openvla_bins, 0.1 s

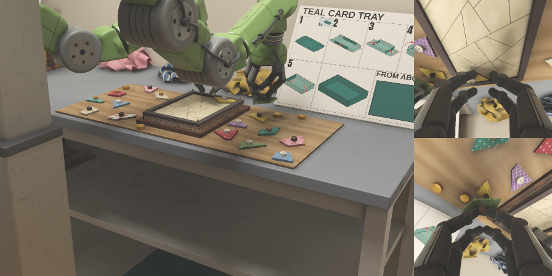R 143 -127 1407, -8 75 66, -97 8 -21, 10, tips 18 -14 147, 18 13 147, -18 7 146, -18 -7 146. L 12 -141 1455, 22 78 58, -74 -26 63, 21, tips 18 19 147, 18 -19 147, -18 -18 147, -18 19 147. Base. Camera 476, 0 -93 -37

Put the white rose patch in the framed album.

116 126 133 128 105 119 0 128 128 128 128 128 128 128 128 128 128 128 128 110 129 125 128 106 119 43 128 128 128 128 128 128 128 128 128 128 128 128 128 128 128
